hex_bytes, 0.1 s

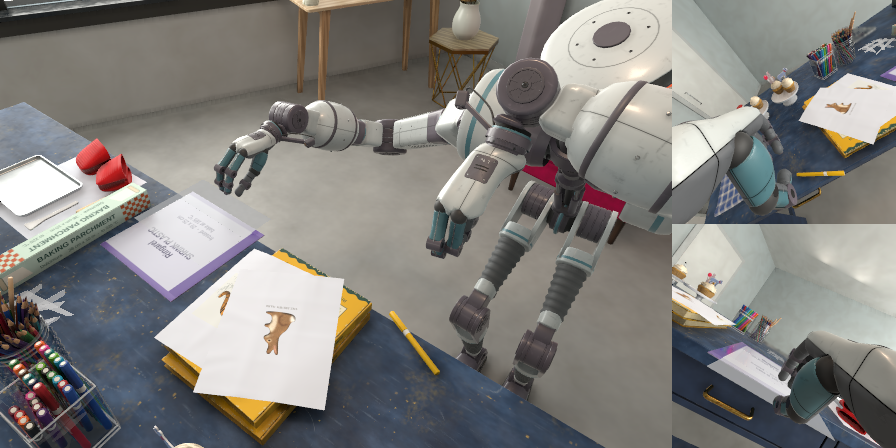R -255 715 974, -41 77 -49, -49 -64 -60, 25, tips 22 37 153, 30 84 155, 6 79 154. L 190 519 557, 0 100 0, 62 0 79, 16, tips 24 -33 133, 26 -84 135, 8 -54 93. Camera 1653, 0 65 76, 100 -1 0

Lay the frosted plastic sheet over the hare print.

80279E8237337F8806FE68017E88008007E9801800800800800800800800800800DDB800800800800800800800800800
